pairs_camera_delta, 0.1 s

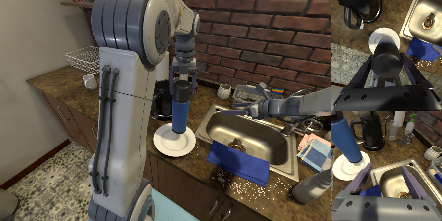R 287 -10 644, -46 -1 89, 83 -36 43, 80. L 67 -77 599, 1 76 65, 99 8 -10, 73. Camera 621, 0 -76 -65

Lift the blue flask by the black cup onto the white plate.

R: position x=+0 y=+0 z=+0 | L: position x=-18 y=+26 z=-7 rotation rx=-0.4 ry=-0.8 rz=-0.6 grip=-10
